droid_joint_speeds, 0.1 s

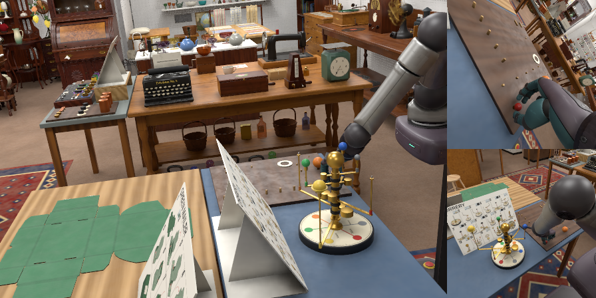R joints -64 49 -41 122 -14 28 101, 394 52 38, -15 -8 -99, 50 -87 0, 25, tips 15 27 123, 23 67 125, 6 68 125, -10 40 65, -21 39 59. Torso joints 668. Base. Camera 773 1422 736, -1 -93 -36, -99 5 -9

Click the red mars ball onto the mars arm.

[0.01, 0.03, 0.01, -0.01, 0.01, -0.02, 0.00, 0.69, 0.000, 0.000, 0.000, 0.000, 0.000, 0.000, 0.000, 0.000, 0.000, 0.000, 0.000, 0.000, 0.000, 0.000, 0.000, 0.000, 0.000, 0.000, 0.00]
